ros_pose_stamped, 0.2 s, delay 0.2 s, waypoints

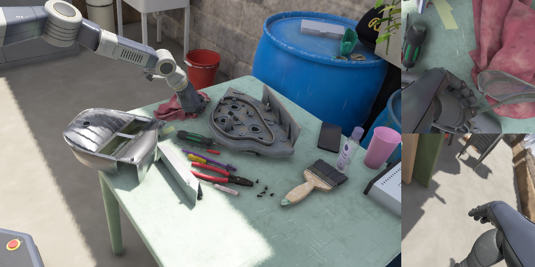R 421 75 261, 0 0 -100, 100 0 0, 96, tips 15 -12 123, 21 106 124, 4 106 125, -13 107 122, -28 104 102. L 94 896 61, -19 89 -41, -54 25 80, 3, tips 14 -37 125, 23 -54 126, 6 -55 126, -10 -42 58, -22 -41 52. Camera 881 273 715, -61 49 -62, 58 81 8
right_pose: {position: {x: 0.4212, y: 0.0745, z: 0.2607}, orientation: {x: 0.707, y: 0.707, z: -0.002, w: 0.000}}
right_gripper: {position: 0.0960}
right_thumb: {thumb_x: 0.0149, thumb_y: -0.0120, thumb_z: 0.1231}
right_index: {index_x: 0.0211, index_y: 0.1056, index_z: 0.1242}
right_middle: {middle_x: 0.0039, middle_y: 0.1063, middle_z: 0.1253}
right_ring: {ring_x: -0.0126, ring_y: 0.1067, ring_z: 0.1216}
right_little: {little_x: -0.0282, little_y: 0.1043, little_z: 0.1022}
left_pose: {position: {x: 0.0936, y: 0.8962, z: 0.0612}, orientation: {x: -0.288, y: 0.787, z: 0.540, w: 0.078}}
left_gripper: {position: 0.0027}
left_thumb: {thumb_x: 0.0145, thumb_y: -0.0371, thumb_z: 0.1250}
left_index: {index_x: 0.0233, index_y: -0.0545, index_z: 0.1258}
left_middle: {middle_x: 0.0060, middle_y: -0.0550, middle_z: 0.1255}
left_ring: {ring_x: -0.0097, ring_y: -0.0421, ring_z: 0.0576}
left_little: {little_x: -0.0216, little_y: -0.0415, little_z: 0.0523}

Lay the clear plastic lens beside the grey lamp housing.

right_pose: {position: {x: 0.4215, y: 0.0742, z: 0.2603}, orientation: {x: 0.707, y: 0.707, z: -0.001, w: 0.000}}
left_pose: {position: {x: 0.0936, y: 0.8962, z: 0.0614}, orientation: {x: -0.288, y: 0.787, z: 0.540, w: 0.077}}
left_gripper: {position: 0.0106}
left_thumb: {thumb_x: 0.0144, thumb_y: -0.0323, thumb_z: 0.1252}
left_index: {index_x: 0.0236, index_y: -0.0590, index_z: 0.1259}
left_middle: {middle_x: 0.0061, middle_y: -0.0595, middle_z: 0.1255}
left_ring: {ring_x: -0.0098, ring_y: -0.0418, ring_z: 0.0577}
left_little: {little_x: -0.0212, little_y: -0.0411, little_z: 0.0526}
